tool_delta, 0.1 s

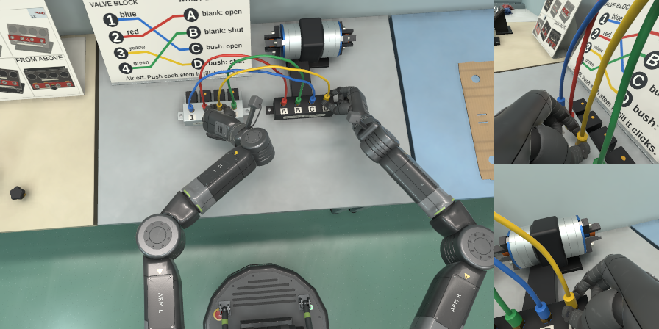R 230 1035 416, -65 69 33, 40 -6 91, 1, tips 19 36 123, 17 59 126, 7 45 63, -10 43 56, -22 42 51. L -73 1032 391, 0 76 65, 99 8 -9, 1, tips 17 -36 124, 16 -59 125, 7 -45 62, -11 -43 55, -22 -42 50. Base. Camera 1949, 0 98 22, 100 0 0

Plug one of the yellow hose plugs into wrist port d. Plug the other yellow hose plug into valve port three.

R488498511501498501499t499528487i505469484m500500500r500500500l500500500 L502501499500500500499t503472487i506530485m500500500r500500500l501500500 B500500500
